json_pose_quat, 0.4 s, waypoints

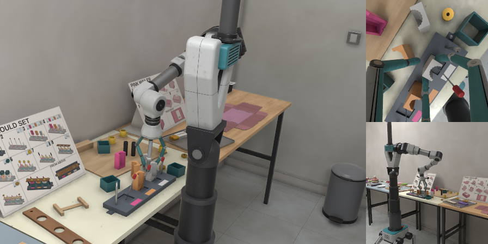R 306 -259 874, 6 -12 -99, -99 12 -7, 41, tips 0 -24 197, 26 11 199, -26 11 199. Base. Camera -386 1265 1705, 32 -88 -35, -92 -38 9
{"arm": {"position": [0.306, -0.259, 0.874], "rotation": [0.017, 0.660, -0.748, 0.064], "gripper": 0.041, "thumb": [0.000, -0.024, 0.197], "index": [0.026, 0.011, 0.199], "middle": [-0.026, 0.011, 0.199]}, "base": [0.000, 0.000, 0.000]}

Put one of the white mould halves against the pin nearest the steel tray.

{"arm": {"position": [0.306, -0.259, 0.870], "rotation": [0.016, 0.660, -0.748, 0.064], "gripper": 0.026, "thumb": [0.000, -0.023, 0.197], "index": [0.016, 0.009, 0.197], "middle": [-0.016, 0.009, 0.196]}}
